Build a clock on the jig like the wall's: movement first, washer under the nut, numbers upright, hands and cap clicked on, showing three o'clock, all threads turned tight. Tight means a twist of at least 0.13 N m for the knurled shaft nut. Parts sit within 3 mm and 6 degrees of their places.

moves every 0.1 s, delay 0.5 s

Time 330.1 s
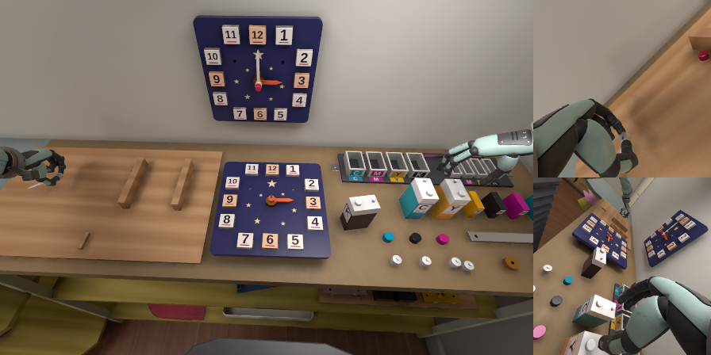C552 R597600324500600500411500545050t512508604i518571605m503571605e633556244 L369628346500600501504501400004t515474590i516451591m505463559e370552257 E503544

L542494492499520500500
L543496492500520499500
L543498492500519499500
L543499492500519499500
L543498492500519499500e504506512
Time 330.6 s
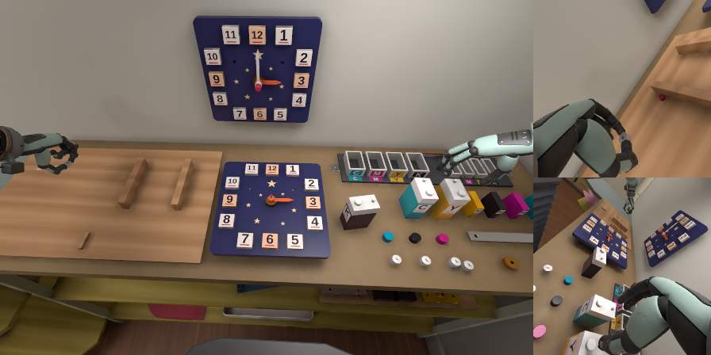C552 R597600324500600500411500545050t512508604i518571605m503571605e633556244 L386615344499600501469501405004t514473590i515451591m505463555e369546254 E503544

L543498492500519500500
L543499492500519500500
L542499492499519500500
L542498492500519500500
L542499492500519499500
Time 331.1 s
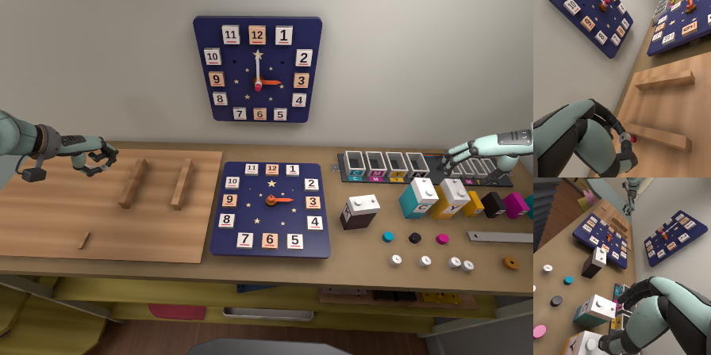C552 R597600324500600500411500545050t512508604i518571605m503571605e633556244 L410614340500600501436500423004t514473590i515451591m505463555e370548257 E503544

L542499492500519499500
L542498492500519500500
L542498492500518500500
L542498493500518500500
L542499493500519500500
